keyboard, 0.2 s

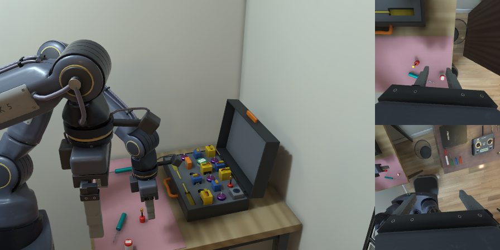R -139 414 505, 0 100 0, 12 0 -99, 110. L -103 751 892, 5 100 1, 20 0 -98, 43. Base. Camera 1669, 0 47 88, 100 0 0

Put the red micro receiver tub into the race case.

L> a35 f19 s23 e1 j1
